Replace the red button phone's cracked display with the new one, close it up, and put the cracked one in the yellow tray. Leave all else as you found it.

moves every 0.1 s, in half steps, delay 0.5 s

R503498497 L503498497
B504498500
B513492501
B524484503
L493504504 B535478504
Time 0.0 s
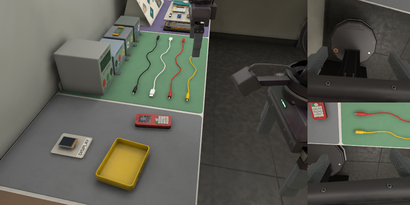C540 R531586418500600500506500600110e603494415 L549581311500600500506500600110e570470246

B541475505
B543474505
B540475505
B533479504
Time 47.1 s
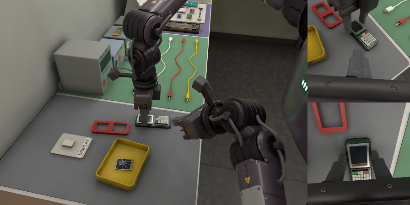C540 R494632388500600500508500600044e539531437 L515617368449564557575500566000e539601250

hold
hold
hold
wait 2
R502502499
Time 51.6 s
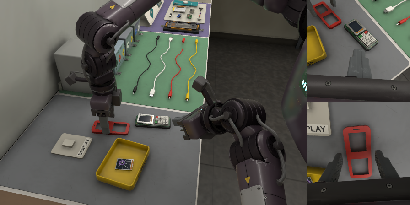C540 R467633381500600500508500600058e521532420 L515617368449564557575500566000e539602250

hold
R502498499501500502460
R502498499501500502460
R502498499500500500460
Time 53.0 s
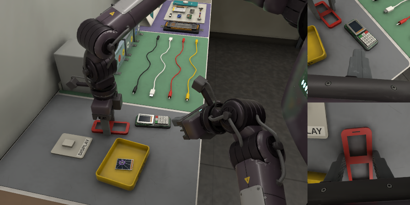C540 R467635380500600500508500600047e521533420 L515617368449564557575500566000e539602250

R590500517e554504543
R573498513e546504534
R553500509e534506524
R532498504e519502513
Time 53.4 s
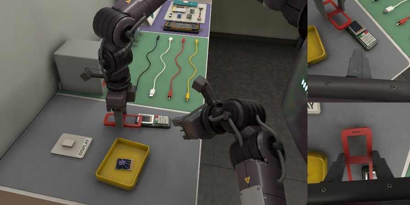C540 R479630383500600500508500600047e527529427 L515617368449564557575500566000e539601250

R514498501
hold
R502500499
hold
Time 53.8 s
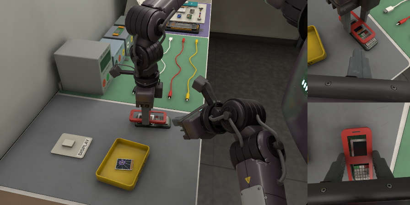C540 R497630387500600500508500600047e540530437 L515616368449564557575500566000e539602250

hold
R502506499
R500512497501498502500
R500514497
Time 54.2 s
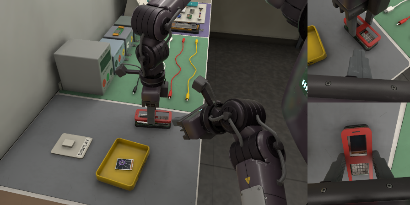C540 R499630387500600500508500600047e542530439 L515617368449564557575500566000e539602250

R502512499
R502508499
R502506499
R502508499
R502510499
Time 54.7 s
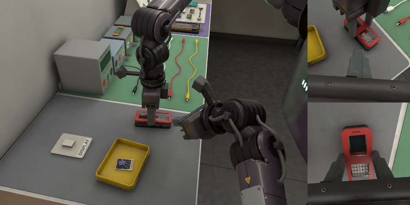C540 R499632387500600500507500600047e541531438 L515617368449564557575500566000e539602250

R503516497
R503522497
R503524497499500498500
R503522500
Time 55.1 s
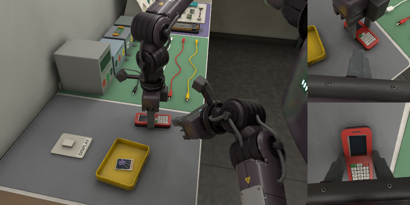C540 R499634387500600500507500600047e541532438 L515617368449564557575500566000e539602250

R504514499
R504504499
R503498497
R503494497
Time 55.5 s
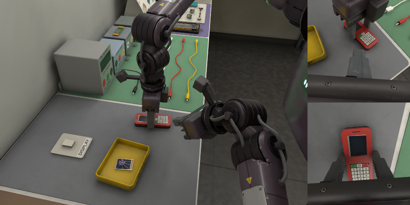C540 R499634387499600501507499600047e541532438 L516616368449564557575500566000e539602250

hold
hold
hold
R502500499
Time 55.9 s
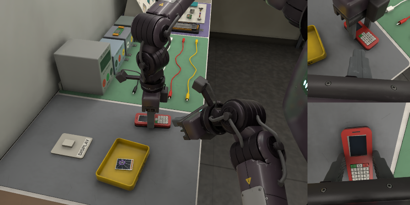C540 R499634387499600500507500600047e541532438 L515617368449564557575500566000e539602250

R502504499
hold
hold
R502502499500500500510
R502502499500500500507
